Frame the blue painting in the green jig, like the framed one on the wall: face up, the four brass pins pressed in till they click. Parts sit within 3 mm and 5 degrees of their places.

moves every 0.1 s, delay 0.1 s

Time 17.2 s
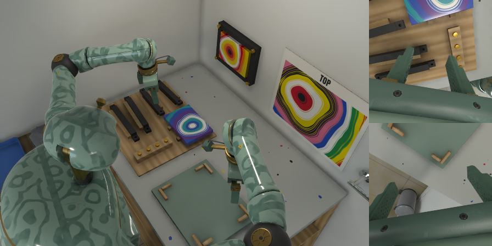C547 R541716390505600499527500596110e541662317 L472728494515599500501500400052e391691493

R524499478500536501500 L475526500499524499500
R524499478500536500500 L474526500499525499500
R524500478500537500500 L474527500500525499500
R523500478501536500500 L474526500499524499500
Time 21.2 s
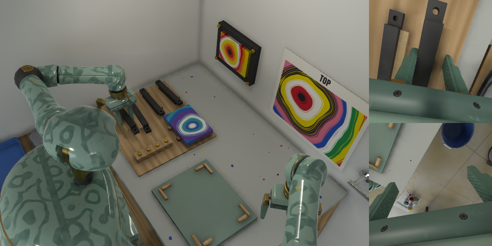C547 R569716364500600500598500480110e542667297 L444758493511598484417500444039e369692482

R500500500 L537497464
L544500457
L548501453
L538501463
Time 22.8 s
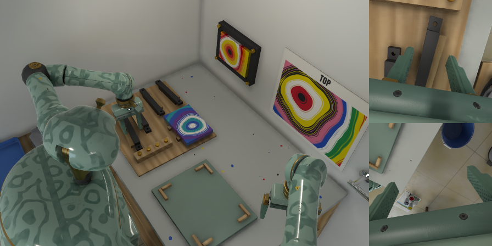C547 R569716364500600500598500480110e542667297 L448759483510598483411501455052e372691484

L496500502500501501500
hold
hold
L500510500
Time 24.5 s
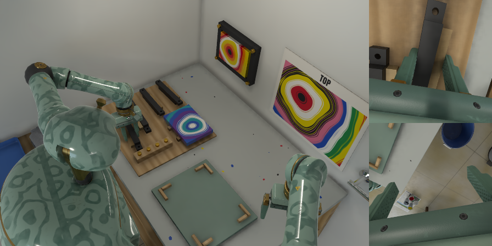C547 R570716364500600500598500480110e542667297 L447773484509598482410500456039e375693486

L500500499500500500490
hold
hold
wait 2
L500494500
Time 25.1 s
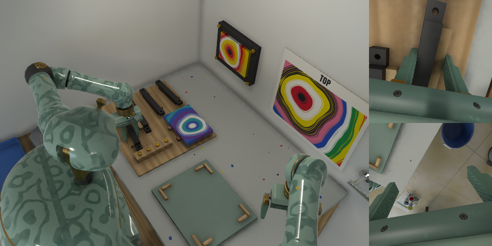C547 R570716364500600500598500480110e542667297 L447773484509598482410500456039e375693486

L500487500
L500475500
L501466499
L505469495
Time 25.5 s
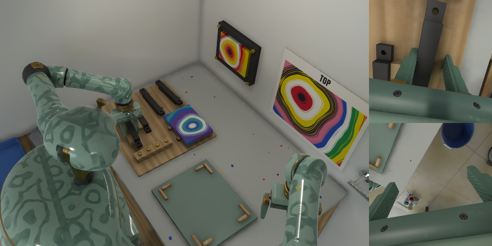C547 R570716364500600500598500480110e542667297 L447763484509598482410500456039e373691485

L510479490
L521490481500499500500
L531497472500498500500
L540500464500498500500
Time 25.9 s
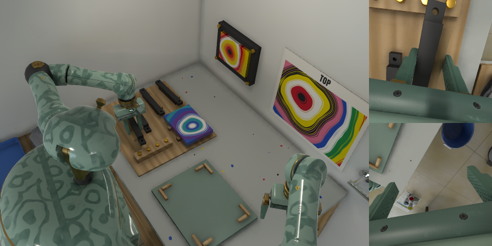C547 R569716364500600500598500480110e542667297 L456758476509598482411500454039e379692488

L545500459500498500500
L547500457500498499500e559509517
L547500456500498499500e564506513
L547500457500498499500
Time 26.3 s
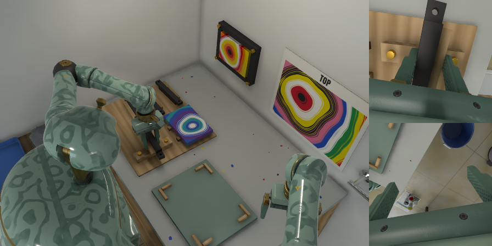C547 R570716364500600500598500480110e542667297 L475758458510598482412500452039e403697495

L547501457500498500500
L548500457500497499500
L548500456500497499500
L548500457500498499500
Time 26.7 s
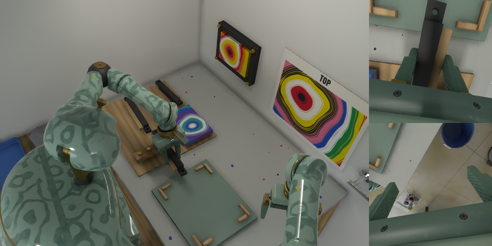C547 R570716364500600500598500480110e542667297 L495759440510598483414500449039e433699494

L548500457501498499500
L548501457501498499500
L548501457500498499500
L546500459500497499500
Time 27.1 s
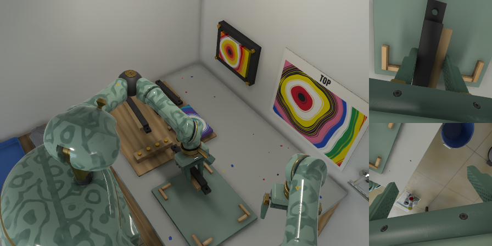C547 R570716364500600500598500480110e542667297 L515759421510598483415500447039e459700481

L544500461
L537500467500498499500
L528500475
L517499486
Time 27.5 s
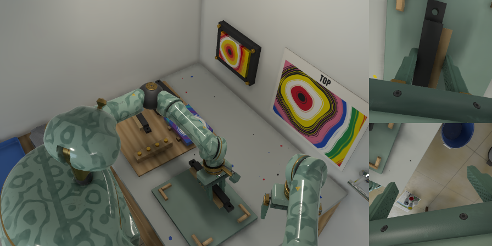C547 R570716364500600500598500480110e542667297 L532760405511598484417500444039e474701467

L508499494
L503499499
L501500500500499500500
hold
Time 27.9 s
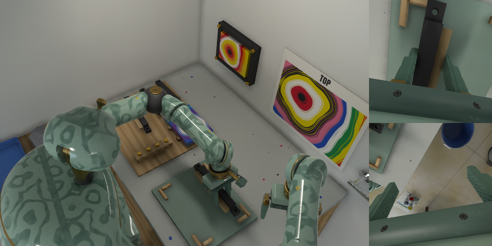C547 R570716364500600500598500480110e542668297 L533760404511598483417500444039e476701465

hold
L501501502
L504503504499500499500
L509508508498500499500
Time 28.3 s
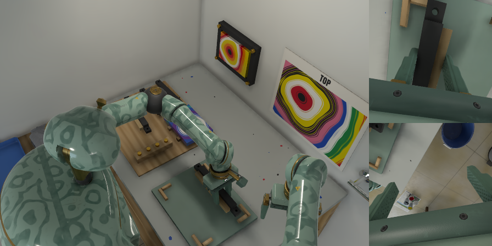C547 R570716364500600500598500480110e542668297 L534760405512598483418500443039e476702465

L513511510498500498500
L511510509
L507507505499500499500
L503508502
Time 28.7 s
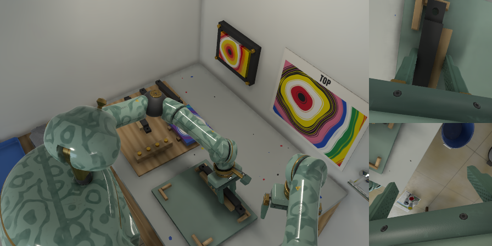C547 R570716364500600500598500480110e542668297 L539765408513597480417500444039e475706465

L500511501
L498508502
L498503503
L498503502501499501500
